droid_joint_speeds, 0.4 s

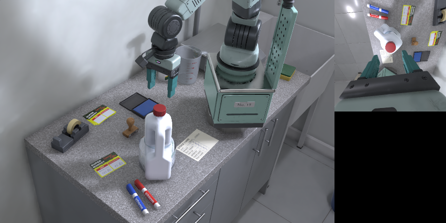R joints -66 18 -29 109 11 55 160, 317 252 337, 0 0 -100, 78 -62 0, 64. Camera 424 1262 1069, -10 -77 -63, -99 8 6

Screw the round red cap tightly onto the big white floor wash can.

done
